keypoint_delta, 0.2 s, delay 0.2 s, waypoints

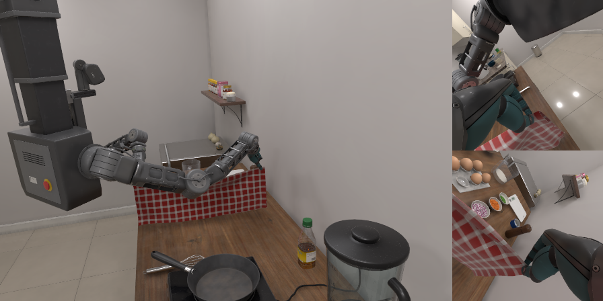R 141 576 1525, 48 87 9, -18 1 98, 0, tips 15 41 123, 16 55 124, 6 46 62, -10 44 56. L -449 573 1415, 0 100 -3, -18 3 98, 0, tips 16 -40 123, 17 -54 124, 7 -45 63, -10 -43 56. Base. Camera 827, -2 30 95, 100 5 0

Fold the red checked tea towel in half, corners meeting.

R513518480t501513495i502486494m500500500r500499500 L510518478501500502501500502t504469484i506529483m500500500r500501500 B500500500
